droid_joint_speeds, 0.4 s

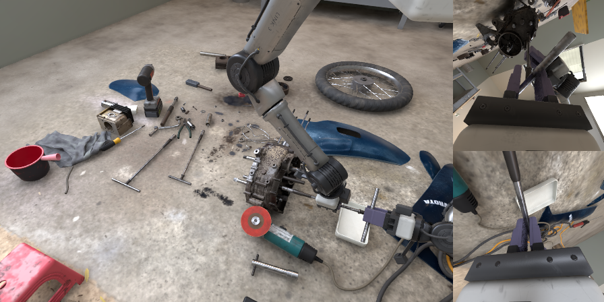R joints -24 27 -51 91 28 -49 -28, 12 -104 181, -24 37 -90, -87 33 36, 8. L joints -14 7 -36 59 -94 70 10, 51 -15 198, -42 -87 -25, 67 -49 56, 27. Torso joints 11. Base. Camera 541 -349 839, -73 -11 -68, -16 99 0

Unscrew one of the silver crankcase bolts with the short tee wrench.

[0.00, -0.01, 0.00, -0.02, 0.00, 0.01, 0.00, 1.00, 0.00, -0.02, 0.04, -0.02, -0.03, 0.04, 1.74, 1.00, 0.000, 0.000, 0.000, 0.000]
